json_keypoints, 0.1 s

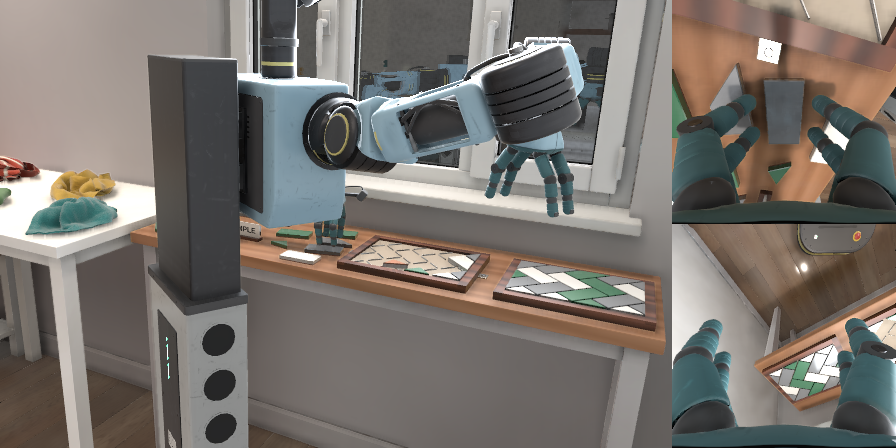R 353 -312 275, 0 0 -100, 0 100 0, 112, tips 19 -66 131, 19 66 131, -19 66 131, -19 -66 131. L 338 276 45, 0 0 -100, -71 -70 0, 52, tips 19 34 131, 19 -34 131, -19 -34 131, -19 34 131. Base. Camera -434 -961 506, 52 81 -28, 85 -53 3
{"right": {"points": [353.1, -311.7, 394.6, 352.9, -377.5, 274.6, 353.0, -245.8, 274.6], "thumb": [18.6, -65.9, 131.1], "index": [18.6, 65.7, 131.2], "middle": [-18.6, 65.7, 131.2], "ring": [-18.6, -65.8, 131.2]}, "left": {"points": [337.4, 275.6, 164.5, 312.0, 250.4, 44.5, 363.0, 300.9, 44.6], "thumb": [18.5, 33.9, 131.3], "index": [18.6, -34.0, 131.3], "middle": [-18.6, -33.5, 131.4], "ring": [-18.6, 33.5, 131.5]}, "base": [0.0, 0.0, 0.000]}

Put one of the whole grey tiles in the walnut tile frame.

{"right": {"points": [353.2, -311.7, 394.6, 352.9, -377.4, 274.5, 353.0, -245.7, 274.6], "thumb": [18.6, -65.8, 131.2], "ring": [-18.6, -65.7, 131.2]}, "left": {"points": [337.3, 275.1, 160.6, 311.9, 249.9, 40.6, 362.9, 300.5, 40.7], "thumb": [18.5, 34.1, 131.3], "index": [18.6, -34.1, 131.2], "middle": [-18.6, -33.5, 131.5], "ring": [-18.6, 33.1, 131.0]}, "base": [0.0, -0.1, 0.000]}
